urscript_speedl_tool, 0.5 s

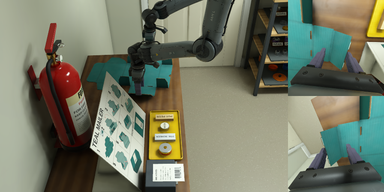R -21 964 1555, 2 100 9, -17 9 -98, 65. L -87 965 1178, -1 100 -9, -17 -9 -98, 66. Base. Camera 1025, -4 65 76, 100 7 0

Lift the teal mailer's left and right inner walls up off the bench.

speedl(in_tool([0.001, 0.025, -0.042, -0.64, -0.06, 0.01]), a=5) # right
rq_move(82) # right
speedl(in_tool([0.001, -0.026, -0.042, 0.64, -0.05, -0.01]), a=5) # left
rq_move(80) # left
set_base([0.000, 0.000, 0.000])
